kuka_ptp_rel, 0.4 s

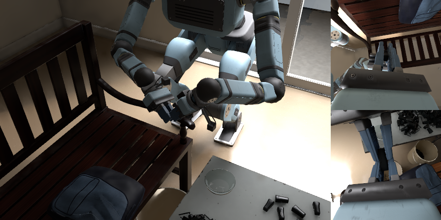R joints 54 -4 -53 69 -123 49 -37, 692 204 343, 31 80 -52, 95 -21 25, 15. L joints 46 25 -22 84 73 -97 104, 692 233 365, 7 -63 -77, 95 -21 25, 14. Torso joints 42. Camera 1482 714 1131, -65 -43 -63, -53 85 -4

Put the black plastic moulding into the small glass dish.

R: PTP_REL {A1 -0.03, A2 0.00, A3 -0.02, A4 0.04, A5 -0.19, A6 -0.06, A7 0.17}
R: GRIP(38.1)
L: GRIP(6.9)
